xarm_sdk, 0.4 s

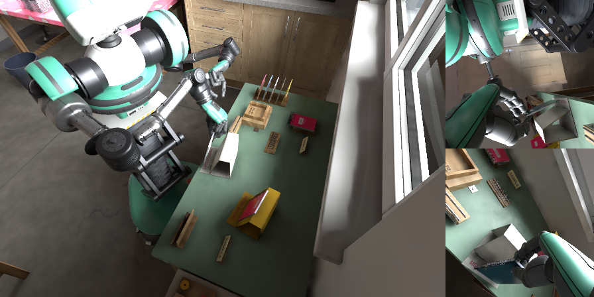R 361 123 150, 0 -35 -94, 87 47 -17, 0, tips 15 40 124, 24 54 125, 6 55 125, -10 43 56, -22 42 50. L 248 270 179, 73 -44 -52, 42 89 -16, 18, tips 15 -30 124, 24 -63 126, 6 -64 125, -10 -40 66, -21 -39 59. Base. Camera 821 -292 843, -44 44 -79, 73 68 -2
right.set_servo_cartesian([361.1, 122.6, 150.3, -169.6, 17.5, 121.3])
right.set_gripper_position(0)
right.move_thumb(15.2, 40.4, 124.0)
right.move_index(23.6, 54.4, 125.3)
right.move_middle(5.9, 55.5, 125.2)
right.move_ring(-10.0, 43.1, 55.9)
right.move_little(-21.9, 42.0, 50.5)
left.set_servo_cartesian([247.7, 270.1, 179.3, -162.6, 56.8, 169.2])
left.set_gripper_position(159)
left.move_thumb(15.4, -30.4, 124.3)
left.move_index(23.8, -63.2, 125.6)
left.move_middle(6.1, -63.5, 125.2)
left.move_ring(-9.8, -40.1, 65.9)
left.move_little(-21.1, -39.1, 59.4)
base.move(0.0, 0.0, 0.0)

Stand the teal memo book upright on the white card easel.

right.set_servo_cartesian([376.2, 134.1, 141.6, -174.0, 17.0, 118.5])
right.move_thumb(19.0, 55.6, 118.0)
right.move_index(21.5, 45.2, 121.4)
right.move_middle(5.5, 49.4, 122.1)
right.move_ring(-10.3, 42.5, 56.2)
right.move_little(-21.4, 41.6, 50.8)
left.set_gripper_position(158)
left.move_thumb(15.5, -29.8, 124.3)
left.move_middle(6.1, -63.1, 125.2)
left.move_ring(-9.8, -40.9, 66.1)
left.move_little(-20.9, -39.1, 59.6)
base.move(0.0, 0.1, 0.0)
